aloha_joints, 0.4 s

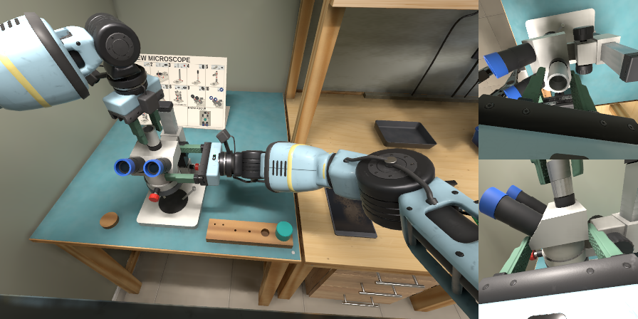R joints 90 0 -115 54 -142 -43 -137, 518 193 216, -1 100 -1, 100 1 4, 86. L joints 108 41 -87 89 91 -94 115, 535 239 302, 3 0 -100, 92 -40 3, 42. Torso joints 485. Base. Head 3 47. Camera 135 4 647, 68 3 -73, 5 -100 0
[1.888, 0.712, -1.519, 1.550, 1.581, -1.638, 2.001, 0.38, 1.570, -0.002, -2.009, 0.943, -2.483, -0.749, -2.394, 0.78, 0.485, 0.000, 0.000, 0.000, 0.051, 0.820]

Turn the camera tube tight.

[1.883, 0.713, -1.515, 1.549, 1.581, -1.636, 2.739, 0.38, 1.569, -0.002, -2.010, 0.942, -2.483, -0.750, -2.394, 0.77, 0.485, 0.000, 0.000, 0.000, 0.051, 0.820]
